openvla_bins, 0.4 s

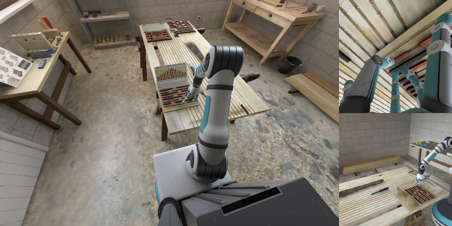R 200 -123 970, -1 56 83, -26 -80 54, 20, tips 0 -18 146, 111 -36 131, 11 15 146, -11 14 147, -113 -37 129. Base. Head -15 56. Camera 1538, 0 -56 -83

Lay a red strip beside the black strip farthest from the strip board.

128 133 134 128 128 128 33 128 128 128 128 128 128 128 128 128 128 128 128 128 128 128 128 128 128 128 128
